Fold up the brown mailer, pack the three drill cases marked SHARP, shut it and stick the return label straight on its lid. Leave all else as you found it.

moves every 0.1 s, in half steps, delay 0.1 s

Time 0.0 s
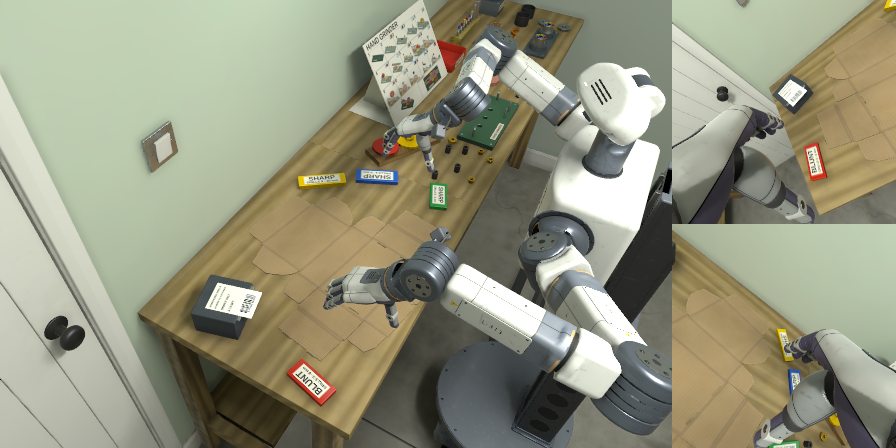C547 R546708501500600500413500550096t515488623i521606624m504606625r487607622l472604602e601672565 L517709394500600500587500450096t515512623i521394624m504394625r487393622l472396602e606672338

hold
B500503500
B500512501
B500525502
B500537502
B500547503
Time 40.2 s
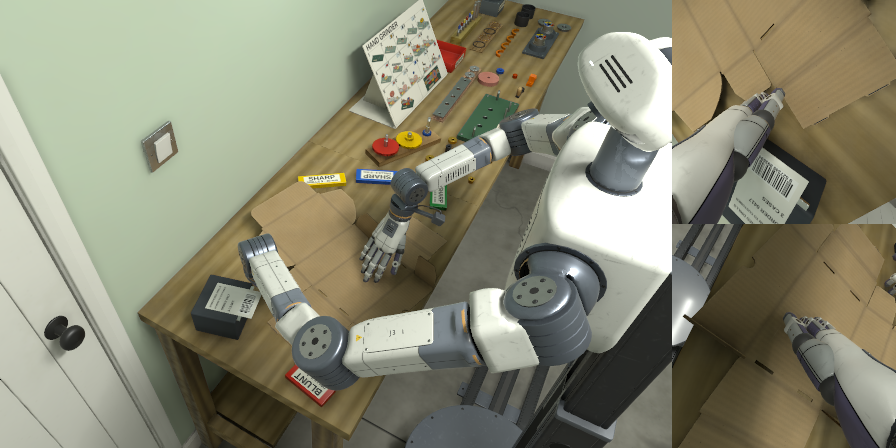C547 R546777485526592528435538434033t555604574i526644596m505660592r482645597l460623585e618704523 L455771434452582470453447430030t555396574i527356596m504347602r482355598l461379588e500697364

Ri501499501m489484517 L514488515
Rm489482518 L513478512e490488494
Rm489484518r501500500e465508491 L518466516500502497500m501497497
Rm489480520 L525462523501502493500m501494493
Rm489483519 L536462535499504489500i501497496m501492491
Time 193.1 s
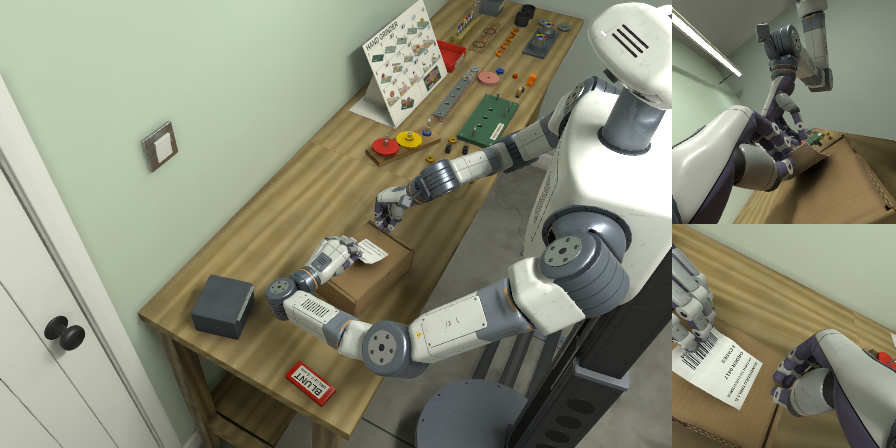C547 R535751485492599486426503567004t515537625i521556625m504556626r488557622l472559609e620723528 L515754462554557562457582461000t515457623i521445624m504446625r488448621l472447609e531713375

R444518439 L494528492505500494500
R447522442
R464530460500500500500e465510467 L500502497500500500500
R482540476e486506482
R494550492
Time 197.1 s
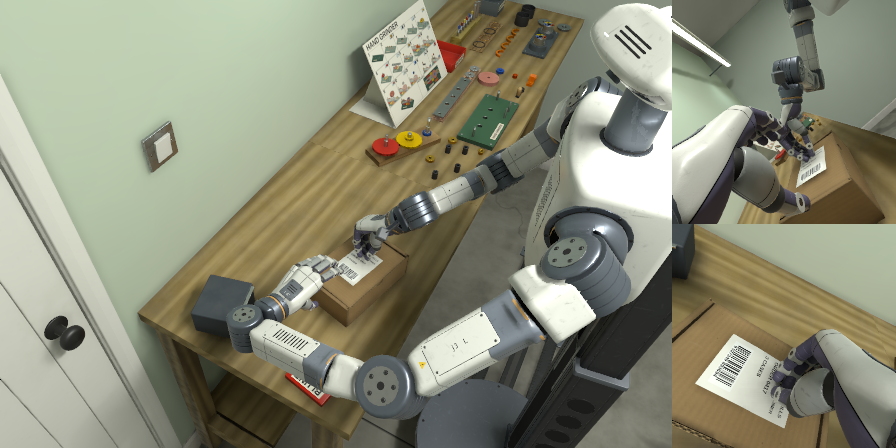C547 R522761471490599487426502567002t515538624i521556626m504554624r487557622l472559609e608728514 L498742431543571556448570452081t515501624i521406626m504406625r488405622l472404607e525703353

R494478495
R468478469r500498499
R451484443i500501500m500497499r500497498e442498451
R447488434500502500500m500488496r500497498e437494444 L500500497
R451498443m501487495r500498499e449494449
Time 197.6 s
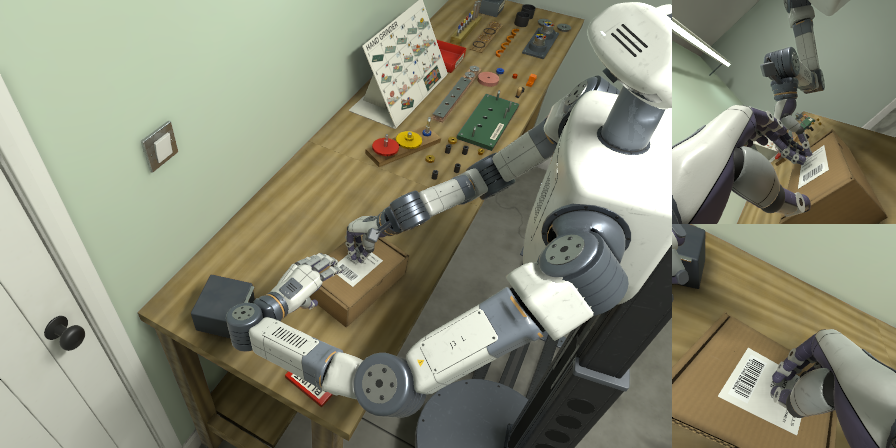C547 R517757464492599486426504568009t515538624i521556626m503568630r487558622l472559609e601728509 L498742431543571556448570452080t515501624i521406626m504406625r488405622l472404607e525703353

R465516461500502500500m501491496e469498462
R480532480
R494540492m500498499
R499534499
R504526498
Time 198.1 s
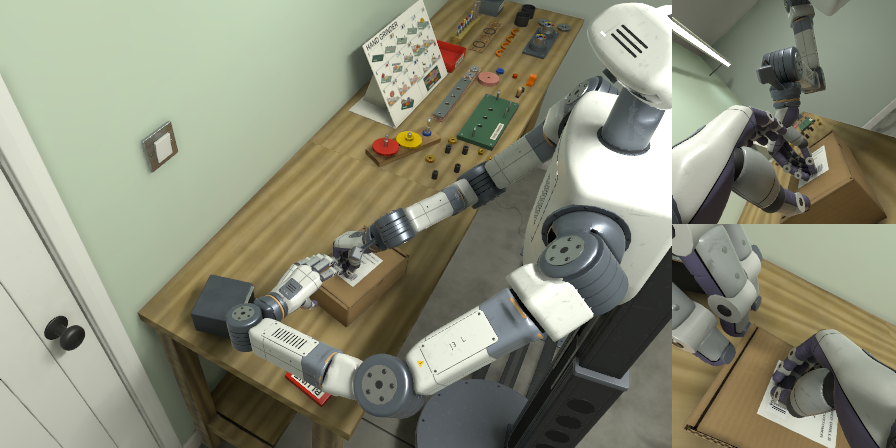C547 R509761457491599487427503569002t515538624i521556626m504554624r487555621l472559609e594728500 L498742431543571556448570452080t515501624i521406626m504406625r488405622l472404607e525703353

R505512497m500503502
R505486497r500502501
R516460503500500500500t500487500i500514500m499515502r500513501l500511500
R538440518504500504500t500476500i500520499m499527500r500525500l499521500e510496525
R565436529510500506500t500466500i500527500m500529500r500531500l499531499e524498540
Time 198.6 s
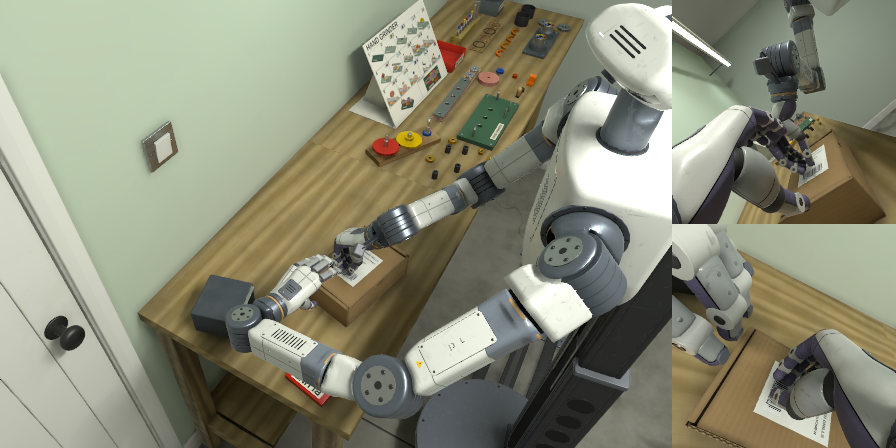C547 R510758457492599487427503569009t515535624i521559626m504559626r487559622l472561609e594728500 L497742431543570556448570452081t515501624i521406626m504406625r488405622l472404607e525704353

R583438536515500508500t500472500i500527500m500520500r501523500l498525498e535500548
R592440541516502509500m500515500r500516500l501515497e542500549
R592442541516500509500e542496549
R573456533513500506500l502502499e531496538
R541476517
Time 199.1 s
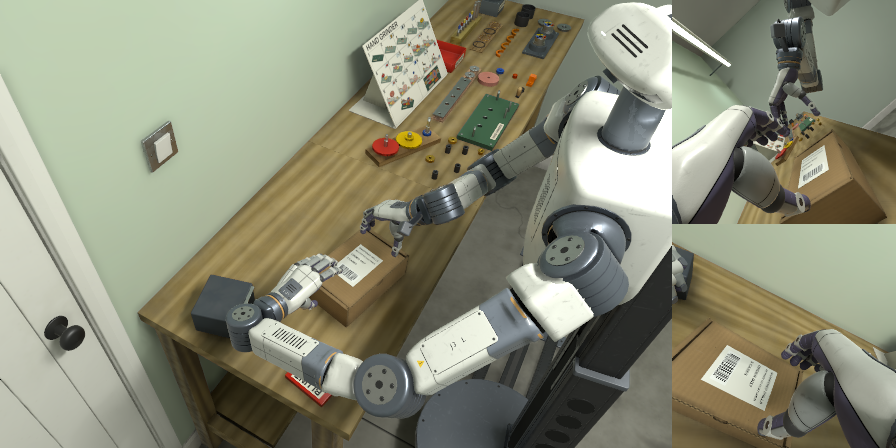C547 R532740467483599500428488568080t515499624i521594626m504594626r487595622l472594607e603727512 L498742431543571556448570452081t515501624i521406626m504406625r488405622l472404607e525703353

hold
hold
hold
hold
hold
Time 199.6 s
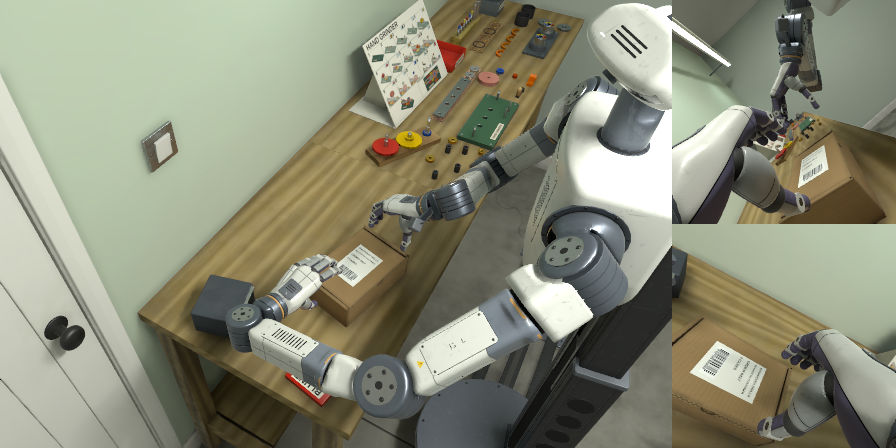C547 R535739468483599502428487568081t515499624i521594626m504594626r487595622l473595607e605727514 L498742431543571556448570452081t515501624i521406626m504406625r488405622l472404607e525704353

hold
hold
hold
hold
hold
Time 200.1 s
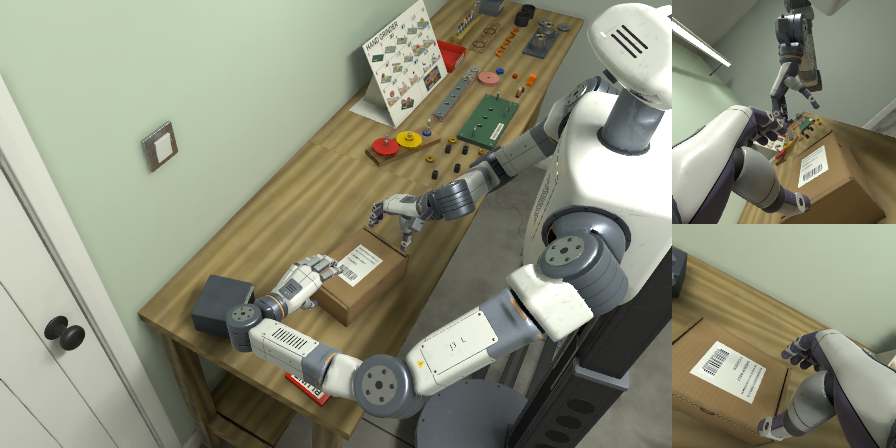C547 R535739468483599502428487568081t515499624i521594626m504594626r487595622l473595607e604727514 L498742431543571556448570452081t515501624i521406626m504406625r488405622l472404607e525704353

hold
hold
hold
hold
hold
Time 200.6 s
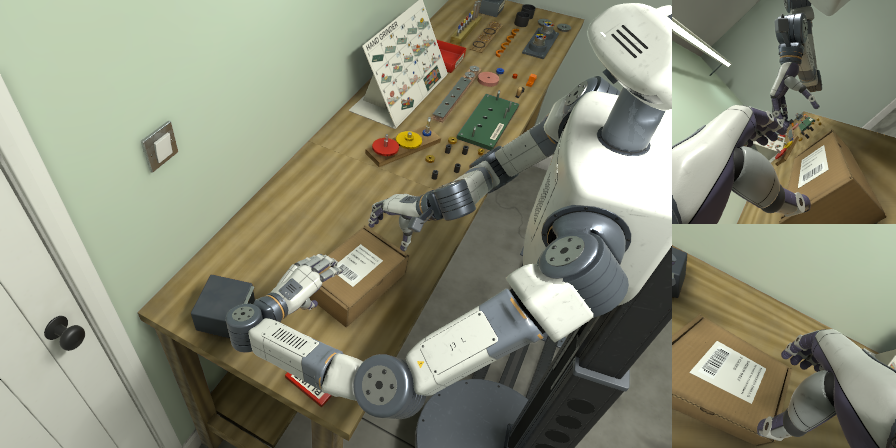C547 R535739468483599502428487568081t515499624i521594626m504594626r487595622l473595607e604727514 L498742431543571556448570452081t515501624i521406626m504406625r488405622l472404607e525704353

done
